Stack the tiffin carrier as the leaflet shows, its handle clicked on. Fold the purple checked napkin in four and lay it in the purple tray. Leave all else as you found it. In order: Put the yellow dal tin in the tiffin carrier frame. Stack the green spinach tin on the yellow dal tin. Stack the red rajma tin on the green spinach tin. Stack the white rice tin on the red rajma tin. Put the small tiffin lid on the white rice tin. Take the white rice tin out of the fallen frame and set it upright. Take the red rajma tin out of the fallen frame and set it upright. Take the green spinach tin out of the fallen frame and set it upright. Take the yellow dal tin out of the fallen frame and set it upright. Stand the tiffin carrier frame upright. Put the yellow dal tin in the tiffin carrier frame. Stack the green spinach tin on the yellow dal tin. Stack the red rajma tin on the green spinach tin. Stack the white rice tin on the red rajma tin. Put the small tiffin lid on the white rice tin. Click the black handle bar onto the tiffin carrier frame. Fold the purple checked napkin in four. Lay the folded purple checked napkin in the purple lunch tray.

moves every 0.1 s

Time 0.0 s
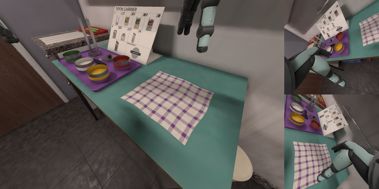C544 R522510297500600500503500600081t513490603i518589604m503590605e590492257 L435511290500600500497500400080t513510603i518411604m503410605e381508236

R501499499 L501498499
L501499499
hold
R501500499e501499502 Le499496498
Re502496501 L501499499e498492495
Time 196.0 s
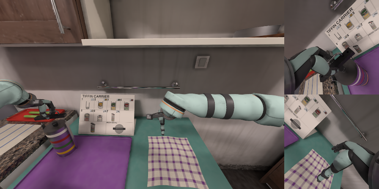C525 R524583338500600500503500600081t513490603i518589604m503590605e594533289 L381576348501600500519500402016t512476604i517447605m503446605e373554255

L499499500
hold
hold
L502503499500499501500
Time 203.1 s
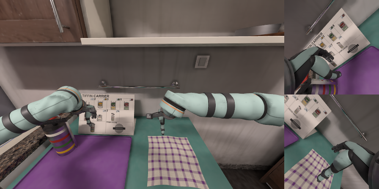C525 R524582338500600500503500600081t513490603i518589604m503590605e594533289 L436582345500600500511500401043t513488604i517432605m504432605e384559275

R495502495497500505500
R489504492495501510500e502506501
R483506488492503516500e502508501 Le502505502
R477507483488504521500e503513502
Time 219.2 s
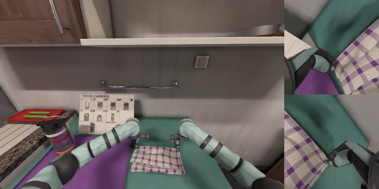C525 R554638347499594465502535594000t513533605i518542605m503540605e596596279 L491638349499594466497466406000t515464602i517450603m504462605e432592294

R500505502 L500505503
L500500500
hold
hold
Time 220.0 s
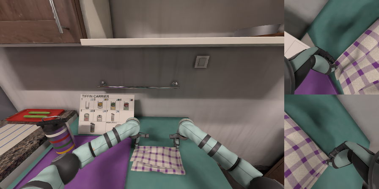C525 R554639348499594465502535594007t513530604i518549606m503549605e595596280 L491638350499594466497466406010t514471604i517444605m503452606e433592295

R500490504t500478500i500523499m500522500 L499490504t498523502m500475500
R499485504t500485500i500514499m500514499 L500485504
R497481502501497501500 L502482505501503500500t500506500
R495481500502492501500t500498500m500502500 L505481505502507499500
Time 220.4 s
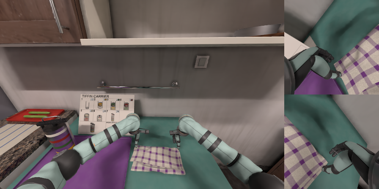C525 R553632350500594466499534594043t513511604i518567605m503568605e595594281 L492632353498594467494467406043t513489605i517433606m503433605e434589296

R491487494502488502500 L509487501502512498500
R488494488503485503500 L511495497503516497500
R487498486503483503500 L512497496503517496500
R487498486503483503500 L511497496503517496500
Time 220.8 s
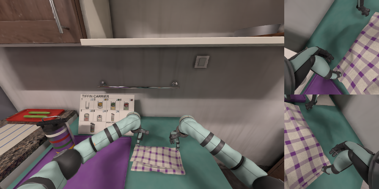C525 R548631346504596471475529592044t513511605i518567605m503568605e597595280 L497630353495596471470471409043t513489605i517433606m503432605e435589296

R487498486503483503500e500510493 L511498496503517497500
R487498486503483503500 L512499496503517497500
R487498486503483503500 L512499496503517496500
R487498486503483503500 L511498496503517496500
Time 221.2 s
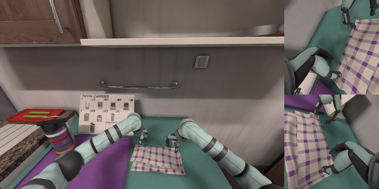C525 R542630340506597477450523584044t513511605i518567605m503568605e598598276 L502630352493597477446477419044t513489605i517433606m503432605e435590296

R487498486503483503500 L511497496503517497500
R487498486503483503500 L511497496503517497500
R487498486503483503500 L511498496503517497500
R487498486502483503500 L512498496503517496500
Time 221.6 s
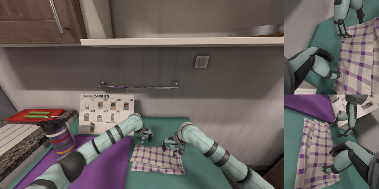C525 R538630335507598483431517571044t513511605i518567605m503568605e598601274 L507630351492598483427483433044t513489605i517433606m503432605e437591296

R487498486502483503500 L512498496503517496500
R487498486503483503500 L511498496503517497500
R487498486503483503500 L511498496503517497500
R487498486503483503500e494508497 L511498496503517497500
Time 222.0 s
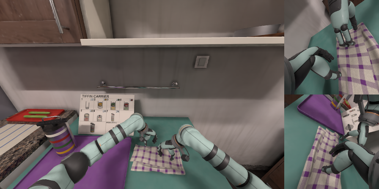C525 R531630329506599490413510548044t513511605i518567605m503568605e598603273 L513630350493599490410490457044t513489605i517433606m503432605e441591296

R487499486503483503500 L511498496503517497500
R487498486503483503500 L511497496503517496500
R487498486503483503500 L510497497503516496500
R487498486503483503500 L510498496503516497500
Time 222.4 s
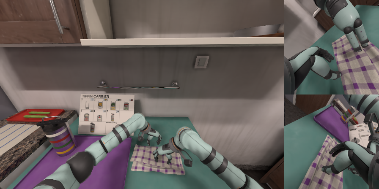C525 R526630323503600496403504523044t513511605i518567605m503568605e596606272 L518630349497600496402496482044t513489605i517433606m503432605e446591296

R488498486502484503500 L510498496503516497500
R490498488502486503500 L509498497503515497500
R493499491502490502500 L507498497502511498500
R495499494501493501500 L504498497501506499500
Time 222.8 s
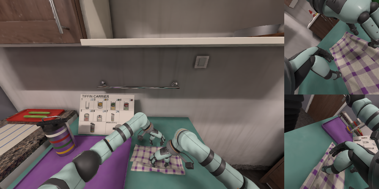C525 R522630319500600500400500504044t513511605i518567605m503568605e595607271 L522630348500600500400500501044t513489605i517433606m503432605e451590296

L501498498
L499498499500501500500
hold
hold
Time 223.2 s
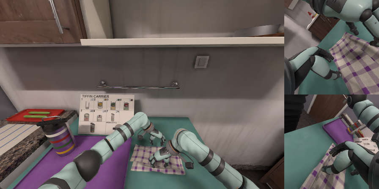C525 R522630318500600500400500503044t513511605i518567605m503568605e594607272 L522630348500600500400500503044t513489605i517433606m503432605e452589296

R503499502 L494499497
R508499505 L486499495
R515499510 L475500492
R521500515 L466501489
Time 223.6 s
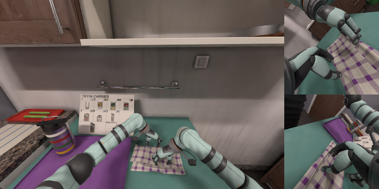C525 R527630322500600500400500503044t513511605i518567605m503568605e596606272 L514630346500600500400500503044t513489605i517433606m503432605e445592295

R523504517e502498501 L464503487
R521507515e500501500 L467505484
R514513509e497504498 L475508480
R505518502e495508496 L484511478
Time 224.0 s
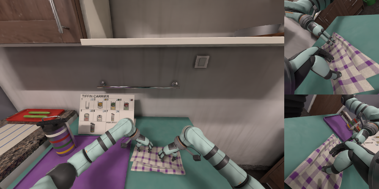C525 R534635328499600499400499503044t513511605i518567605m503568605e597606271 L502633339500600501400500503044t513489605i517433606m503432605e430599290

R500515499 L491514481
R500510499 L495515487
R500506500 L498512493
R500504501 L499508498
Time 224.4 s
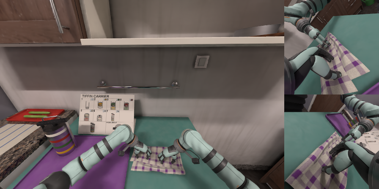C525 R535640328500600500400500503044t513511605i518567605m503568605e595608270 L500640334500600500400500503044t513489605i517433606m503432605e426604286

R500501503 L499504502
R500499505 L500501505
R500499507 L500500507
R500499507 L500499508
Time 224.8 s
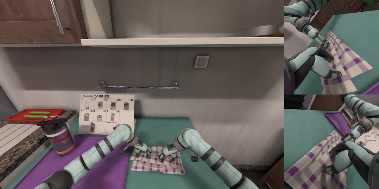C525 R535641331500600500400500503044t513511605i518567605m503568605e594608271 L500640337500600500400500503044t513489605i517433606m503432605e428604287

R500499506 L500499508i501499499
R500499505 L500500507
R500499503 Lt499500500
Ri500501500
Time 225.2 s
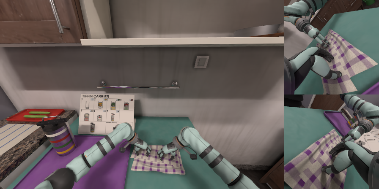C525 R535640333500600500400500503044t513511605i518567605m503568605e593607273 L501640339500600500400500503044t513489605i518432605m503432605e430602288

hold
Li499500501
hold
R499501499 L499501499t498500500
R499504500 L499503500i500501500
R500504501t499500500i499500501 L499503501
R500504503m501501501 L499503503
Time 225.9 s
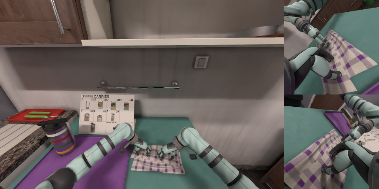C525 R535641334500600500400500503044t513510604i518567605m503567605e593607274 L501641340500600500400500503044t513489605i518432606m503432605e430602289

R500503505 L500503505
R501503506500500499500t499501500 L500503506
R501503506i499501500m500501500 L499503506
R500503506m499501500 L499503506
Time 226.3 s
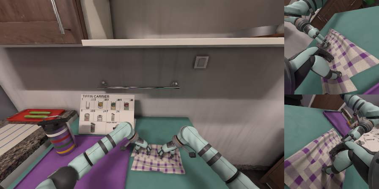C525 R535641336499600500400499502044t512511604i518568606m504568605e592606275 L501641342500600500400500503044t514489605i518432605m504432605e432602290

R500503504 L499503505t497500500
R501502503 L499503503
hold
Ri500500499 Li500501499
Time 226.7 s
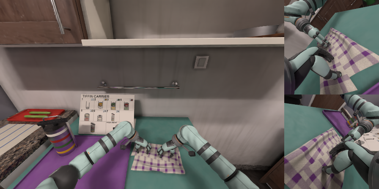C525 R535641337499600500400499502044t512511604i517568606m504568605e591606276 L501641343500600500400500503044t513489605i518432605m504432605e433601290

R500502501m499500500
hold
R500501500 L499502500i500499500
R500497500 L499497500i500499501
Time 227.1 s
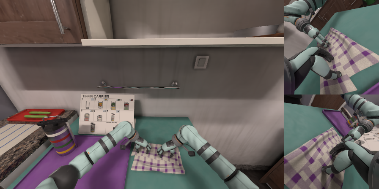C525 R535641337500600500400500503044t513511604i518568605m503568605e591606276 L501640343500600500400500503043t512489605i518433605m504432605e432601290

R500492499m500500501 L499492499t497501500
R500489492i500500501 L502490492t499500500
R500490484 L506490484t501500500
R499494479t501500500m500500499 L508493478t502500500
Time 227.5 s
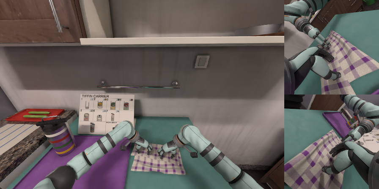C525 R535637332500600500400500503044t512511604i518568606m503568606e594605273 L502637338500600500400500503044t511489605i518432606m503432605e430601289

R499498479 L509497477
R500503486 L508500480
R500507493 L506503484
R499508497 L503506490
